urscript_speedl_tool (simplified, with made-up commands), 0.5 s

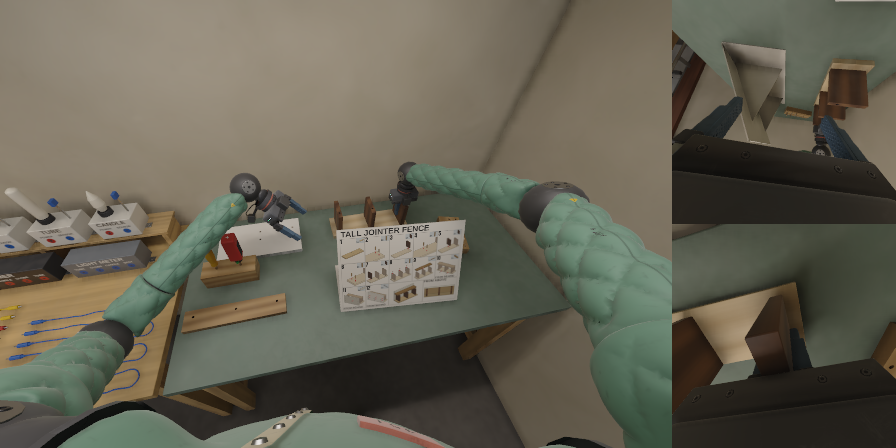R 284 799 804, 0 100 0, 98 0 20, 18. L -123 630 575, 70 71 -4, 6 0 100, 110. Base. Camera 859, 0 74 67, 100 0 0

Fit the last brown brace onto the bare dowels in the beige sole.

right: speedl(in_tool([-0.017, -0.004, 0.047, 0.00, 0.02, 0.01]), a=5)
right: rq_move(255)
left: speedl(in_tool([-0.002, -0.004, -0.003, 0.00, 0.00, 0.00]), a=5)
left: rq_move(1)
set_base([0.000, 0.000, 0.000])
